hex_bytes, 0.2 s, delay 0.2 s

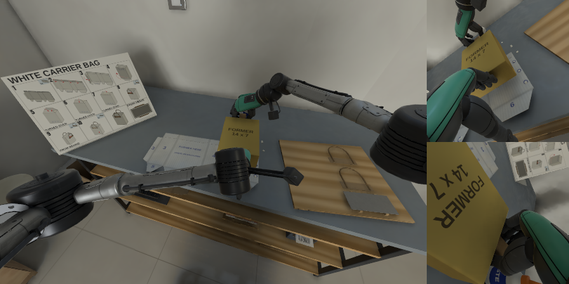R 121 413 551, 6 94 34, -98 0 18, 22, tips 13 28 124, 20 65 125, 4 65 126, -13 65 122, -28 62 109. L 79 402 264, 8 100 6, -18 7 -98, 96, tips 15 12 123, 21 -106 124, 4 -106 125, -12 -106 122, -28 -104 102. Base. Head 0 34. Camera 492, 0 70 71, 100 0 0

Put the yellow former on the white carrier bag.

800800800800800800ED0800800800800800800800800800800800800800800800800800800800800800000800800800800800800800800800800800800800800800892A967EE800800
